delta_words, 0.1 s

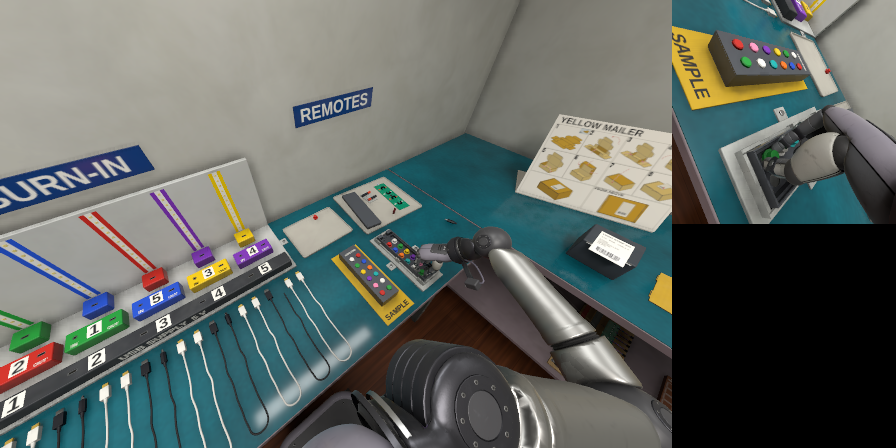R 245 557 340, 0 100 0, -86 0 52, 2, tips 13 28 105, 14 49 106, 5 37 58, -8 35 51. Base. Head -36 47. Camera 592, 0 73 68, 100 0 0

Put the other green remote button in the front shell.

R down 2 tipaway 0 close 2t501505499i500496498m500500500r500500500 B500500500
